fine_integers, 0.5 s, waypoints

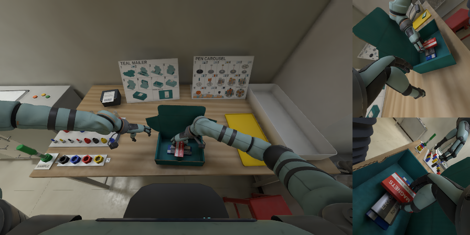R 380 -19 52, 0 0 -100, 3 100 0, 42, tips 14 12 105, 17 67 106, 3 66 105. L 380 173 141, 3 0 -100, -46 89 -1, 60, tips 13 -3 105, 18 -75 105, 3 -76 106. Base. Head 0 49. Camera 91 0 665, 62 0 -78, 0 -100 0
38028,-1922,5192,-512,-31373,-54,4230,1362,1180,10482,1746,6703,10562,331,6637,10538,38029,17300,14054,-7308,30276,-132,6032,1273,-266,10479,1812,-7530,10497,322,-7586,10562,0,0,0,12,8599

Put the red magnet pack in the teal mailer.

38030,-1975,4348,-534,-31385,-53,2747,1399,2925,10233,1783,5584,10415,350,5957,10413,38047,17340,14034,-7308,30282,-130,6008,1294,-269,10473,1733,-7504,10515,326,-7581,10567,4,0,-1,8,8600
